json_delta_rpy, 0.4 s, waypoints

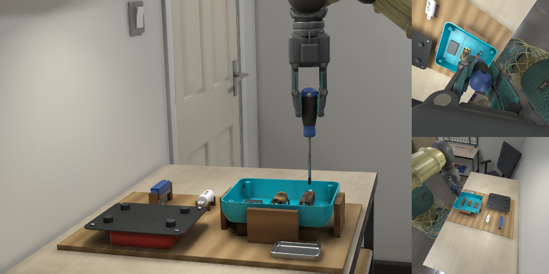R 537 -2 1111, 0 0 -100, -99 -15 0, 31. Base. Camera 394 1362 1339, 25 -95 -20, -97 -25 -4

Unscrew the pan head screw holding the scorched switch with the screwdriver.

{"arm": {"position": {"x": -0.3, "y": -0.3, "z": 2.0}, "rotation": {"roll": 0.0, "pitch": 0.1, "yaw": -52.1}, "grip": 0.00}, "base": {"forward": -0.1, "left": 0.1, "turn_left": 0.0}}
